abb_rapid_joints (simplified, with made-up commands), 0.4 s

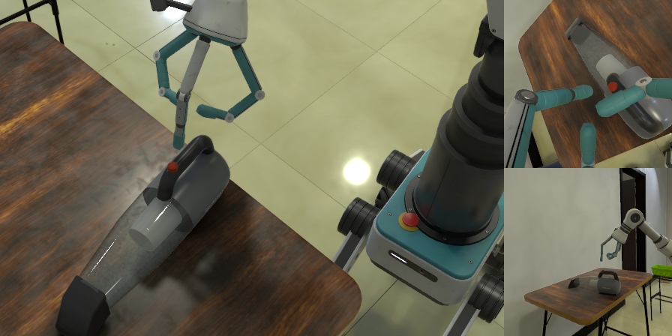R joints 17 49 14 135 -124 98 12, 517 -289 894, 62 10 -78, -75 -23 -62, 8, tips 0 0 200, 14 8 146, -14 8 146. Torso joints 245. Camera 980 128 1650, -51 -33 -79, -59 81 4
MoveAbsJ [17.2,49.5,14.5,134.6,-124.1,98.2,12.3], v10, fine, tool0;
g_MoveTo 8.4;
Set_thumb [0.0,-0.2,199.8];
Set_index [13.7,8.0,145.9];
Set_middle [-13.6,8.0,145.9];
Set_torso [244.9];

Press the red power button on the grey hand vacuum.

MoveAbsJ [24.2,55.9,3.9,129.1,-121.4,99.9,28.4], v150, fine, tool0;
g_MoveTo 8.7;
Set_index [14.2,8.1,146.1];
Set_middle [-13.7,8.1,145.9];
